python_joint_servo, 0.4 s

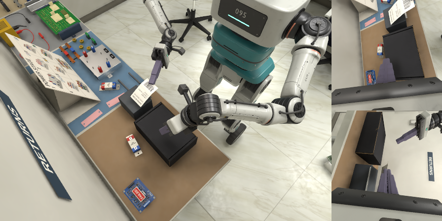R joints 80 65 -119 132 -43 -47 31, 504 -141 145, 87 47 -15, 18 0 98, 0. L joints 73 22 -51 72 73 -84 -58, 637 76 175, 28 -44 -85, -94 5 -34, 0. Torso joints 381. Base. Camera 835 330 888, -32 -38 -87, -72 69 -4
right.servo_j([1.389, 1.136, -2.083, 2.296, -0.744, -0.819, 0.534])
right.gripper.move(0.000)
left.servo_j([1.277, 0.393, -0.889, 1.248, 1.271, -1.466, -1.015])
left.gripper.move(0.000)
torso.move(0.381)
base.move(0.000, 0.000, 0.000)

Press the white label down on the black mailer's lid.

right.servo_j([1.387, 0.726, -2.010, 2.186, -0.480, -1.071, 0.414])
left.servo_j([1.278, 0.392, -0.889, 1.248, 1.271, -1.468, -1.015])
